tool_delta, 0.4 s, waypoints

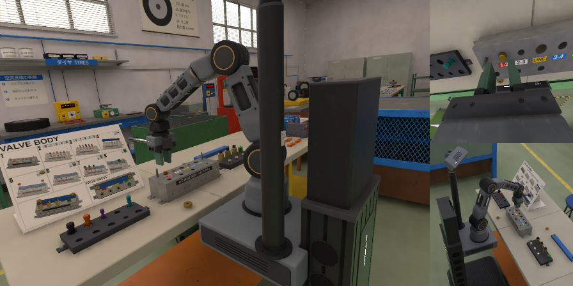R -221 279 891, -1 100 0, 67 1 75, 26. Base. Camera 1262, -2 24 97, 100 7 0

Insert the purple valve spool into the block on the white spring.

R495433494500500500500
